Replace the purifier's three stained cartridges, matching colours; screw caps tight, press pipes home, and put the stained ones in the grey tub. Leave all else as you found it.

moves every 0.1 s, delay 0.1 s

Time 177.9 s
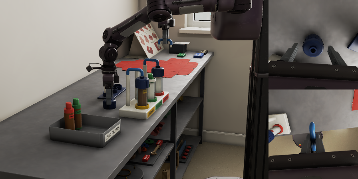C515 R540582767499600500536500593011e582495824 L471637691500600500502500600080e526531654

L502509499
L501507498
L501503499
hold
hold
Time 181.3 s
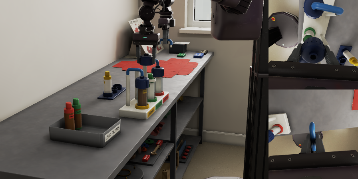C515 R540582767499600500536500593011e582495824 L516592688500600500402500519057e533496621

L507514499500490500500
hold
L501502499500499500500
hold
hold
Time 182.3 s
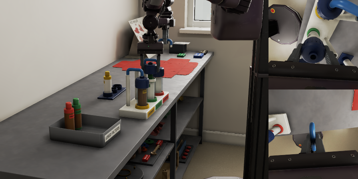C515 R540582767500600500536500593011e582495824 L517603689500600500400500510057e530502623

L501514499
L501510499
L502507499501499500500
L501503500
hold
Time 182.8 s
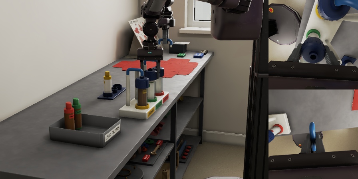C515 R540582767499600500536500593011e582495824 L517607688500600500400500509057e529505623

hold
hold
L501502500500523500500e500493503
L501502500500547500500
L501502500501555501500
L501502500501555500500e501488507
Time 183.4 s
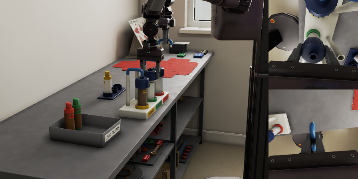C515 R540582767499600500536500593011e582495824 L517607688500600500414500551057e530502625

L501502500500555500500
L501502500501555501500
L501502500501555500500e502487509
L501502500501555500500
L501502500501556501500
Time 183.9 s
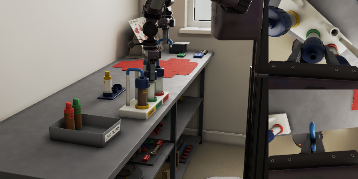C515 R540582767499600500536500593011e582495824 L517608688500600500500500600057e531494630

L501502500501556500500e500497505
L501502500501555500500
L501502500501555500500e499502501
L501502500501556500500e499504499
L501502500501555500500e499505499
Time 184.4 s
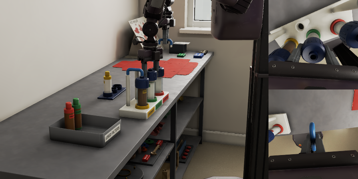C515 R540582767499600500536500593011e582495824 L517608688500600500587500550057e531492631

L501502500501555500500e499502501
L501502500501556500500e499503500
L501502500500556500500e499502502
L501502500500555500500e499503501
L501502500500555500500
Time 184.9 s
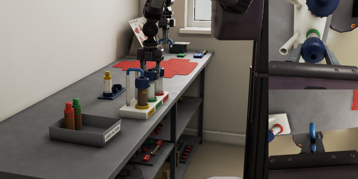C515 R540582767499600500536500593011e582495824 L517608688500600500587500450057e531492631

L501502500500551500510
L501502500500532500509
L501502500500512500500
hold
L501500499500497500500
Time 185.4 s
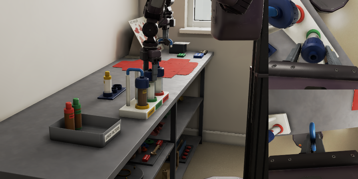C515 R540582767500600500536500593011e582495824 L517609689500600500544500410066e532490634

L502499499500477500500
L502499499500456500500
L501499499500447500500
L501500499500445500500
L501500499500445500500e497513492
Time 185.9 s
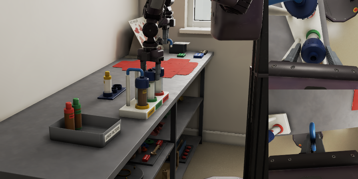C515 R540582767499600500536500593011e582495824 L517608689500600500590500456066e530496629

L501500499500445500500
L501499499500445500500
L501500499500445500500
L501500499500445500500e499511493
L501500499500445500500
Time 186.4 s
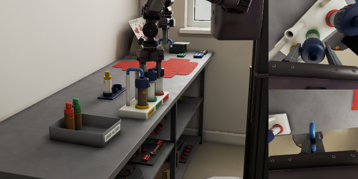C515 R540582767499600500536500593011e582495824 L517609689500600500583499556066e530503625

L501499499500445500500
L501499499500446500500
L501500499500446500500
L501500499500445500500e499510498
L501500499500445500500
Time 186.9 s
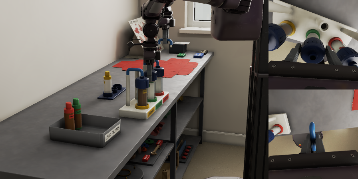C515 R540582767499600500536500593011e582495824 L517609689500600501493499600066e529510622

L501499499500445500500e500504500
L501500499500445500500e500500501
L501499500500445500500
L502499500500445499500e499498502
L501500499500446499500
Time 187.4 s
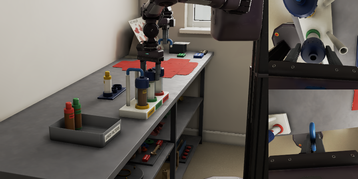C515 R540582767499600500536500593011e582495824 L518609689500600501410500544066e529511621

L500499499500446500500e500498501
L501500499500445500500e500497501
L501499499500445500500
L502500499500445500500e499500502
L501500499500445500500e499499503
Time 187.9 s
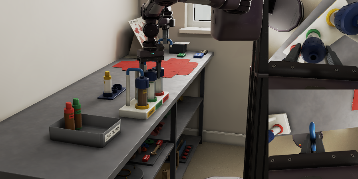C515 R540582767499600500536500593011e582495824 L518609689500600500417500444066e529511621

L500499500500449500500
L501500499500469499500
L501499498500489500500
hold
L501499499500500500483
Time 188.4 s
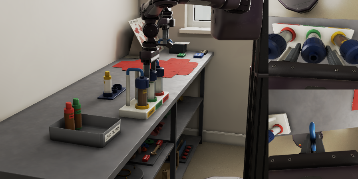C515 R540582767500600500536500593011e582495824 L517609689500600500463500407066e529513621

hold
hold
hold
hold
hold
